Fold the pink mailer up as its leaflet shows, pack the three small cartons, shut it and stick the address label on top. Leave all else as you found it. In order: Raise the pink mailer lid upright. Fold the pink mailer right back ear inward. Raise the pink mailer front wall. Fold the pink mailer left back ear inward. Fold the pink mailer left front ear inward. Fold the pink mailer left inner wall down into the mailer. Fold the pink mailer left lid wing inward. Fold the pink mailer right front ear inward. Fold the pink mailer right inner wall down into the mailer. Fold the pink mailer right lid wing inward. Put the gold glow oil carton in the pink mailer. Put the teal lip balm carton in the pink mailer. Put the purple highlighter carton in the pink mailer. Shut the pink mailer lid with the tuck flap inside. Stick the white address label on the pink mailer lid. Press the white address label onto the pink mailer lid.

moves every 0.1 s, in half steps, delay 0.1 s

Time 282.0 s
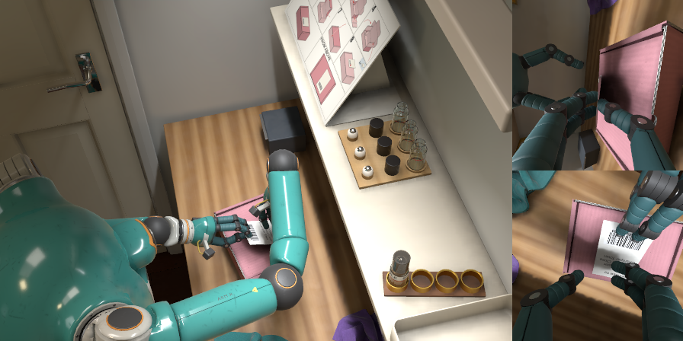C552 R486865489489599492440500580038t500472645i512527647m488527646e489811419 L467867487587543522460590483000t500507645i512494647m488493646e351873497

R490544524 L487520494
R495540513
R499524504 L500500500
R499508502
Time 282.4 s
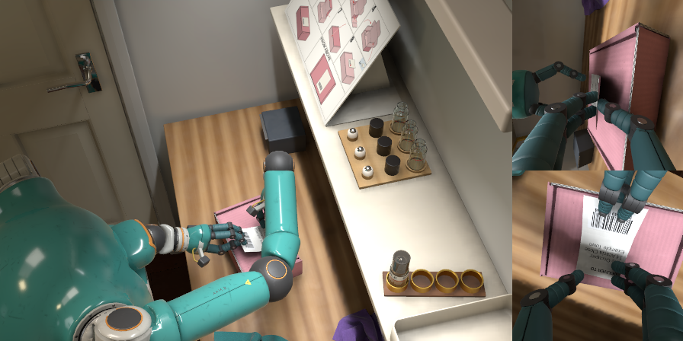C552 R484874495490599492440500580038t500472645i512527647m488527646e485814424 L464872485588543522460590483000t500507645i512494647m488493646e346873495

R500500500
hold
R500502500
R500514500
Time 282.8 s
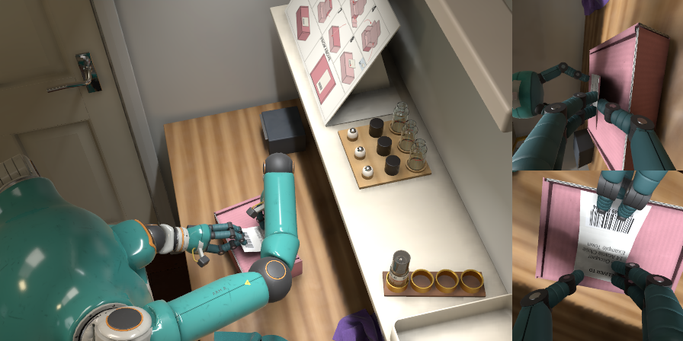C552 R484875495490599492440500580038t500472645i512527647m488527646e484815424 L464872485587543522460590483000t500507645i512494647m488493646e346873495

R501526498
R499526497
R501526496
R501528496498500499500i500499500m500502502
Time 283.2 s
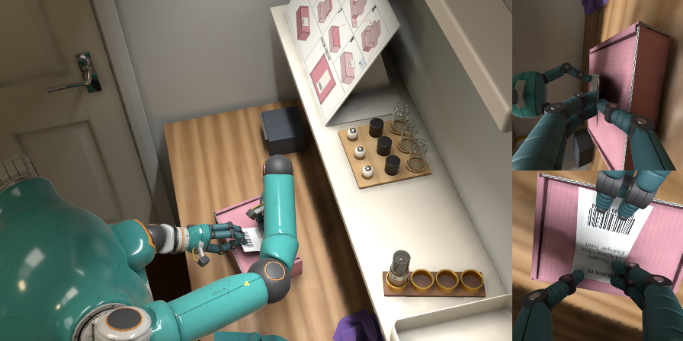C552 R484877495490599494440499580037t500472645i512527647m488525645e484816424 L464872486587543522460590483000t500507645i512494647m488493646e346873495

Rt500504500i500497500m500500502
Rt500507499i500494499m500498501
Rt500510498i500493498m500495500
Rm500496501
